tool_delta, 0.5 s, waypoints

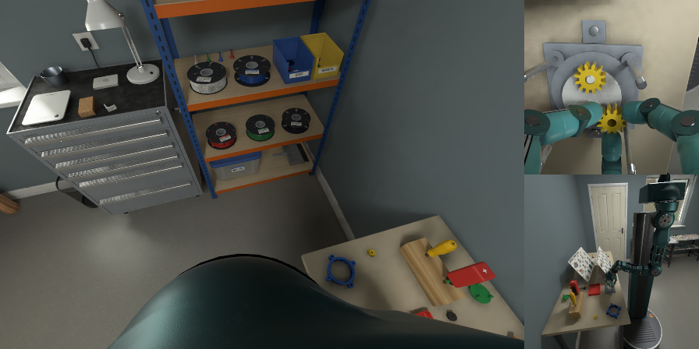R 313 798 -35, 0 100 0, -98 0 22, 21, tips 0 -18 152, 16 9 151, -16 9 151. Base. Camera 856, 0 82 57, 100 0 0

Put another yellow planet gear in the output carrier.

R500500508500500500485t500512494i491490494m509488494 B500500500
